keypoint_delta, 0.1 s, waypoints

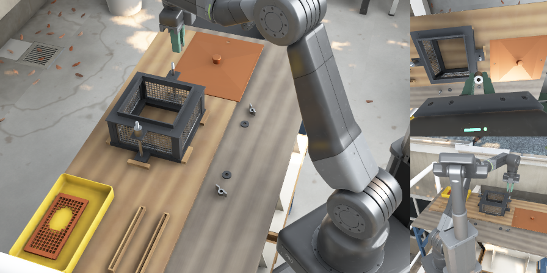R -75 824 1091, 1 100 0, 32 0 95, 18. Camera 1894, -1 73 68, 100 1 0

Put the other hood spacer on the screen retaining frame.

R482515514504500518492500485
